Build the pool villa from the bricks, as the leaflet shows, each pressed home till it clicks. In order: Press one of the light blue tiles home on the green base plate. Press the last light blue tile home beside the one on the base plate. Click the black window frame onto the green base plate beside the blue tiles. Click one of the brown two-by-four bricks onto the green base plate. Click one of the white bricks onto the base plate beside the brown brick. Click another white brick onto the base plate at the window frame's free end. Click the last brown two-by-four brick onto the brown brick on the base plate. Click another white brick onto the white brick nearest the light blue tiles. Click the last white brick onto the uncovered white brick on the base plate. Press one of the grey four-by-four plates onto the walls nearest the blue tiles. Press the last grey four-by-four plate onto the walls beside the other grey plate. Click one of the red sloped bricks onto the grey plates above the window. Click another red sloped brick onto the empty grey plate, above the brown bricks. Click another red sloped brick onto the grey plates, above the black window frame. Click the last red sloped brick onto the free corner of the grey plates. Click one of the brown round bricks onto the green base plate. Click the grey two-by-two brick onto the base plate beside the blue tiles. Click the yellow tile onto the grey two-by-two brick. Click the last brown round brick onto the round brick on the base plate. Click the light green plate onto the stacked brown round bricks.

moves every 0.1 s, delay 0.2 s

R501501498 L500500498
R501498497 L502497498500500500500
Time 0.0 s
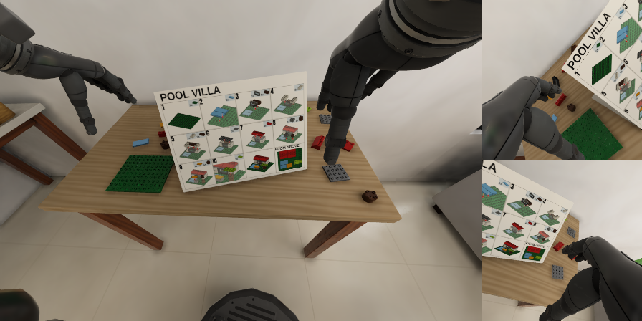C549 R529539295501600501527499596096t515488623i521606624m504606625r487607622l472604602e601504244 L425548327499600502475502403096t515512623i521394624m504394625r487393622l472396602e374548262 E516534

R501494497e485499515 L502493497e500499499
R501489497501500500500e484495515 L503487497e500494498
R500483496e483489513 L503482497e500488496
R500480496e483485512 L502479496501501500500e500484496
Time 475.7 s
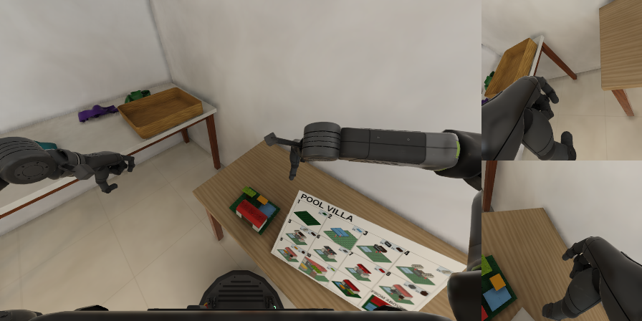C547 R546605337500600501520499598055t515499624i515594626m506543574r490540566l479539559e614551290 L406607324500600500474500403032t515485608i516420609m507456574r490460566l478461559e362548233 E500547

R541499481499482500500e534504437
R540499482500482500500e526504437
R535501484500484500500
R530501486500486499500
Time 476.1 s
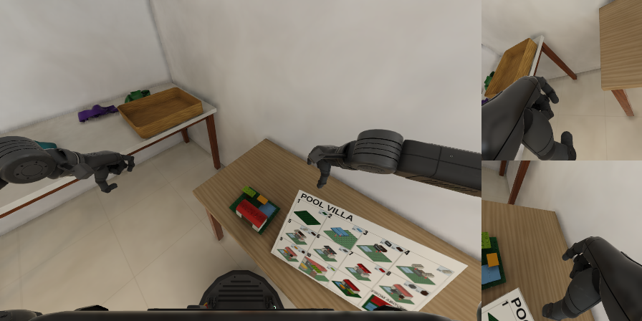C547 R562605329500600501493499600055t515499624i515594626m506543574r490540566l479539559e630552266 L406606324500600500474500403032t515485608i516420609m507456574r490460566l478461559e362547233 E500547

R523503490500490499500
R515503494500493500500
R507503498
R502501500
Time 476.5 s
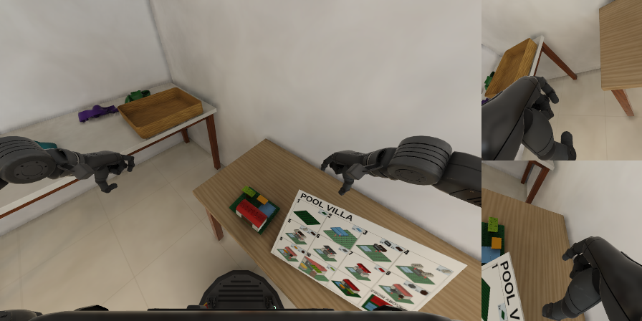C547 R573606324500600502476499597055t515499624i515594626m506543574r490540566l479539559e636554246 L406606325500600500474500403032t515485608i516420609m507456574r490460566l478461559e362547234 E500547

hold
hold
hold
hold
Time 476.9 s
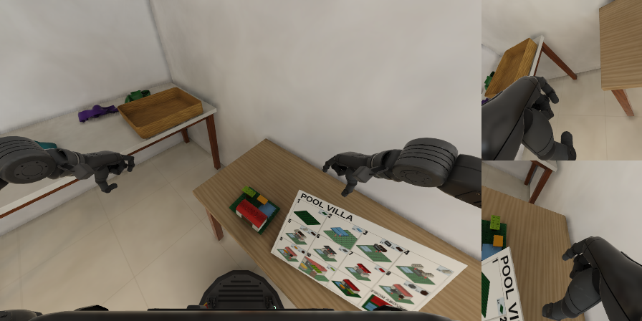C547 R574606323500600501474499596055t515499624i515594626m506543574r490540566l479539559e637555243 L406606324500600500474500403032t515485608i516420609m507456574r490460566l478461559e362547233 E500547

hold
hold
hold
hold
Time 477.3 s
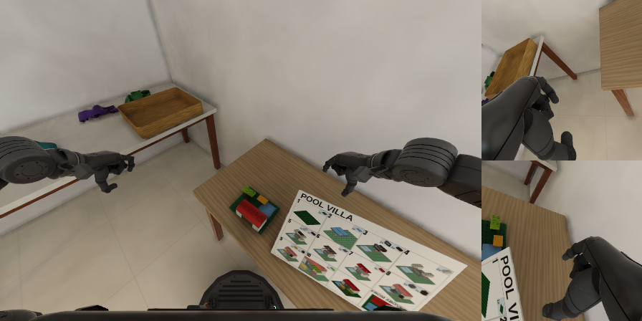C547 R574606323500600501474499596055t515499624i515594626m506543574r490540566l479539559e637555244 L406606325500600500474500403032t515485608i516420609m507456574r490460566l478461559e362547233 E500547

hold
hold
hold
hold
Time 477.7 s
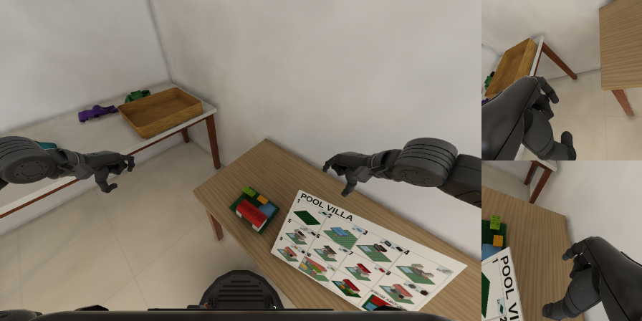C547 R574606323500600501474499596055t515499624i515594626m506543574r490540566l479539559e637555244 L406606325500600500474500403032t515485608i516420609m507456574r490460566l478461559e362547233 E500547

done
